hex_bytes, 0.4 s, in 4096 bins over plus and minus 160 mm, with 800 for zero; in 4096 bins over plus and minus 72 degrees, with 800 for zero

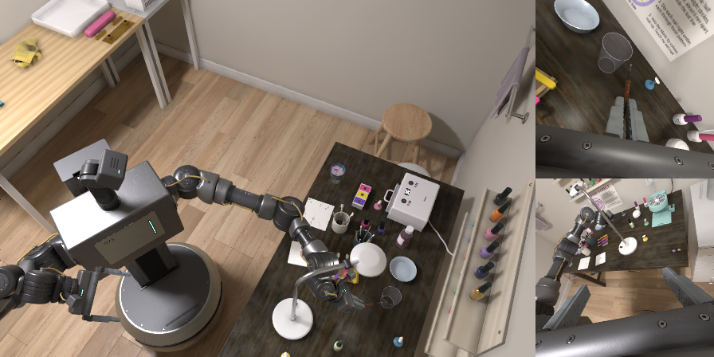R -428 1132 362, 80 60 7, -15 31 -94, 110. L 301 1466 437, 73 68 -10, 16 -30 -94, 6. Base. Camera 1583, -1 83 55, 100 2 0

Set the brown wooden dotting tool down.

80080080080080080000050B7C7A768D97F9964FFF800800800
